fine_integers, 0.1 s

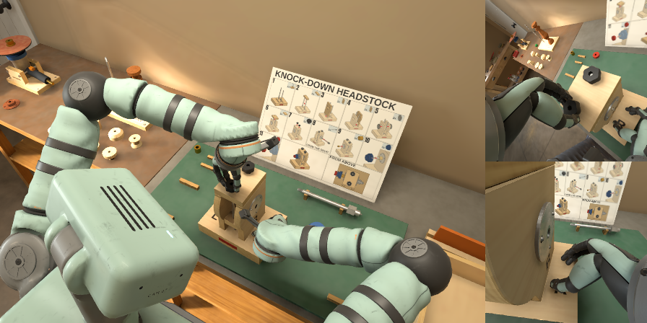R 451 -19 70, 5 57 -82, 93 -33 -18, 40, tips 13 13 105, 20 65 105, 5 66 105. L 425 53 244, -8 -21 -98, -34 -91 22, 27, tips 12 -19 104, 20 -59 105, 6 -58 105. Base. Camera -18 -257 908, 58 36 -74, 50 -87 -3
45097,-1867,7015,-21848,-14466,-5049,3986,1277,1320,10450,1967,6524,10540,530,6608,10522,42548,5257,24409,28758,-5137,-655,2684,1248,-1921,10433,2004,-5898,10533,559,-5833,10537,0,0,0

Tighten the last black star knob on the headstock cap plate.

45184,-1916,6477,-21877,-14344,-4911,4465,1295,1253,10450,1969,6512,10497,345,7548,10717,42783,5168,24370,26742,-12118,-1448,1201,1418,-3640,9962,1899,-5007,10331,540,-4965,10256,-1,10,2
